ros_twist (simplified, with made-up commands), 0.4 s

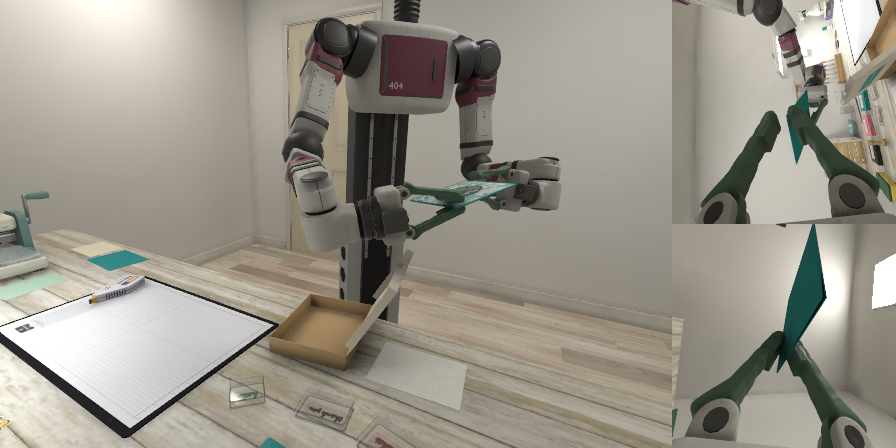R 488 -112 1026, 24 95 21, -2 -21 98, 1. L 358 27 1035, 11 -98 18, 4 -17 -98, 12. Camera 938 -440 1128, -93 27 -26, 28 96 2

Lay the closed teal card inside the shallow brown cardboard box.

right_twist: {linear: {x: -0.035, y: -0.057, z: 0.023}, angular: {x: -0.37, y: -0.28, z: 0.19}}
right_gripper: {position: 0.000}
left_twist: {linear: {x: -0.010, y: 0.088, z: 0.000}, angular: {x: 0.00, y: 0.00, z: 0.00}}
left_gripper: {position: 0.032}
